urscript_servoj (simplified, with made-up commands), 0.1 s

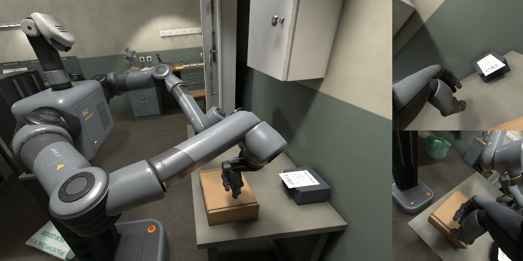R joints 59 61 -46 81 109 -93 -68, 579 -270 161, -7 -15 -99, -19 97 -13, 20, tips 17 29 124, 25 65 125, 6 65 124, -14 65 121. L joints 96 22 -106 76 48 -61 106, 716 -62 149, 24 4 -97, -96 -16 -24, 30, tips 17 -24 123, 26 -70 124, 6 -70 125, -13 -40 66. Torso joints 619. Base. Camera 469 -660 589, 4 88 -47, 99 -9 -8
right: servoj([1.0215, 1.0708, -0.8012, 1.4175, 1.9089, -1.6250, -1.1905])
right: rq_move(203)
right: set_thumb([0.017, 0.029, 0.124])
right: set_index([0.025, 0.065, 0.125])
right: set_middle([0.006, 0.065, 0.124])
right: set_ring([-0.014, 0.065, 0.121])
left: servoj([1.6794, 0.3899, -1.8491, 1.3271, 0.8415, -1.0723, 1.8513])
left: rq_move(176)
left: set_thumb([0.017, -0.024, 0.123])
left: set_index([0.026, -0.070, 0.124])
left: set_middle([0.006, -0.070, 0.125])
left: set_ring([-0.013, -0.040, 0.066])
set_torso([0.619])
set_base([0.000, 0.000, 0.0000])

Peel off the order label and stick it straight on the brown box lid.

right: servoj([1.0261, 1.0602, -0.8050, 1.3971, 1.9052, -1.6283, -1.1985])
right: rq_move(202)
right: set_middle([0.006, 0.065, 0.125])
right: set_ring([-0.015, 0.066, 0.121])
left: servoj([1.6750, 0.3780, -1.8501, 1.3053, 0.8477, -1.0652, 1.8418])
left: rq_move(175)
left: set_thumb([0.017, -0.023, 0.123])
left: set_index([0.026, -0.071, 0.124])
left: set_ring([-0.013, -0.040, 0.067])
set_base([0.007, 0.000, -0.0103])
